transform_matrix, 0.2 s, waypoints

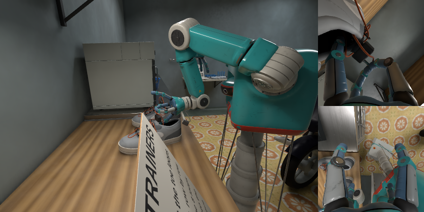R 305 -201 274, 0 2 -100, -94 34 0, 126, tips 0 -73 123, 73 0 123, 0 73 123, -73 0 123. L 425 225 149, 80 60 -9, -60 80 0, 0, tips 0 3 113, 76 0 122, 0 -4 113, -75 0 122. Base. Camera 207 803 364, 31 -90 -30, -95 -32 -3
right matrix: -0.343 -0.939 0.003 0.305 -0.939 0.343 0.022 -0.201 -0.021 0.005 -1.000 0.274; gripper: 0.126; thumb: 0.000 -0.073 0.123; index: 0.073 0.000 0.123; middle: 0.000 0.073 0.123; ring: -0.073 0.000 0.123
left matrix: -0.077 -0.598 0.798 0.425 -0.053 0.802 0.596 0.225 -0.996 0.004 -0.094 0.149; gripper: 0.000; thumb: 0.000 0.003 0.113; index: 0.076 0.000 0.122; middle: 0.000 -0.004 0.113; ring: -0.075 0.000 0.122
base: 0.000 0.000 0.000

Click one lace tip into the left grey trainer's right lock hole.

right matrix: -0.343 -0.939 0.002 0.306 -0.939 0.343 0.021 -0.200 -0.021 0.006 -1.000 0.274; thumb: 0.000 -0.072 0.123
left matrix: -0.088 -0.597 0.798 0.425 -0.057 0.802 0.594 0.226 -0.994 0.006 -0.105 0.144; gripper: 0.001; thumb: 0.000 -0.017 0.092; middle: 0.000 0.023 0.083
